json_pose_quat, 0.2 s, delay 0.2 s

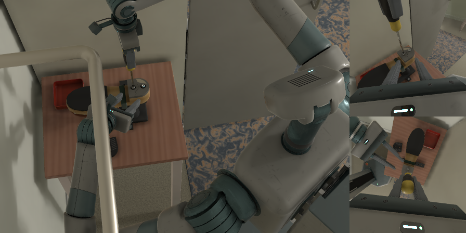R 613 40 349, -1 0 -100, 90 -44 -1, 31. L 570 95 218, 33 -73 -60, -91 -42 0, 50. Base. Camera -95 530 1586, 34 -33 -88, -68 -73 1
{"right": {"position": [0.613, 0.040, 0.349], "rotation": [0.003, -0.849, -0.529, 0.002], "gripper": 0.031}, "left": {"position": [0.570, 0.095, 0.218], "rotation": [0.241, 0.754, -0.483, 0.375], "gripper": 0.050}, "base": [0.000, 0.000, 0.000]}

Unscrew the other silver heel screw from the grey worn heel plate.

{"right": {"position": [0.613, 0.040, 0.341], "rotation": [0.005, -0.912, -0.409, 0.000], "gripper": 0.000}}
